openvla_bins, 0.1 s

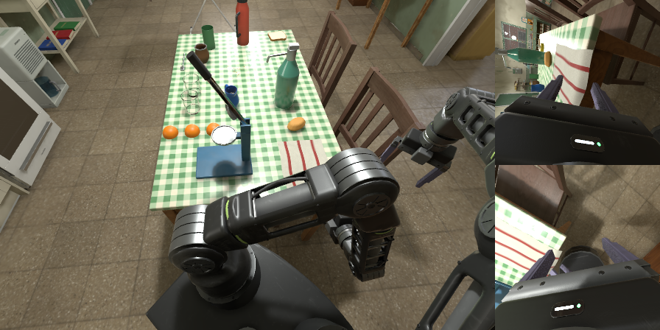R 474 21 683, 0 56 83, 77 53 -36, 110. L 288 135 799, -8 -48 87, 4 88 48, 66. Camera 1526, 0 -56 -83

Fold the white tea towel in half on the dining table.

128 128 128 128 128 128 255 128 129 137 128 128 128 154
